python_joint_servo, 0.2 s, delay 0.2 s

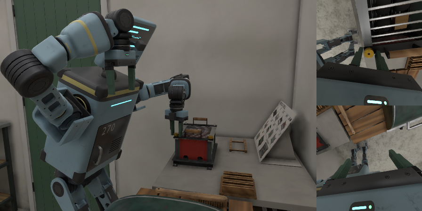R joints 160 54 -90 110 -47 115 -114, 325 -266 441, 0 0 -100, 0 -100 0, 110. L joints 126 54 -99 137 98 -86 158, 337 205 162, 0 0 -100, 97 -23 0, 36. Torso joints 450. Base. Camera 772 -968 532, -41 90 -18, 91 41 -2
right.servo_j([2.791, 0.944, -1.571, 1.920, -0.820, 2.003, -1.993])
right.gripper.move(0.110)
left.servo_j([2.205, 0.939, -1.734, 2.384, 1.710, -1.497, 2.763])
left.gripper.move(0.036)
torso.move(0.450)
base.move(0.000, 0.000, 0.000)

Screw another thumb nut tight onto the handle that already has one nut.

right.servo_j([2.792, 0.944, -1.570, 1.918, -0.819, 2.004, -1.993])
left.servo_j([2.194, 0.940, -1.721, 2.384, 1.708, -1.504, 2.535])
left.gripper.move(0.000)
